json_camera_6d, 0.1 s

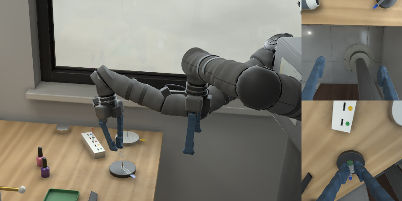R -124 165 1792, 15 96 24, 69 -28 67, 10. L 129 119 1533, -4 90 43, 24 -42 88, 124. Camera 1012, 3 -90 -43
{"right": {"position": [-0.124, 0.165, 1.792], "rotation": [-0.712, -0.059, 0.700, 0.685, -0.276, 0.674], "gripper": 0.010}, "left": {"position": [0.129, 0.119, 1.533], "rotation": [-0.971, -0.134, 0.199, 0.237, -0.415, 0.878], "gripper": 0.124}}

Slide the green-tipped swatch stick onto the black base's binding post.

{"right": {"position": [-0.124, 0.174, 1.793], "rotation": [-0.591, 0.081, 0.802, 0.769, -0.245, 0.591], "gripper": 0.000}, "left": {"position": [0.129, 0.119, 1.533], "rotation": [-0.971, -0.133, 0.199, 0.237, -0.415, 0.878], "gripper": 0.124}}
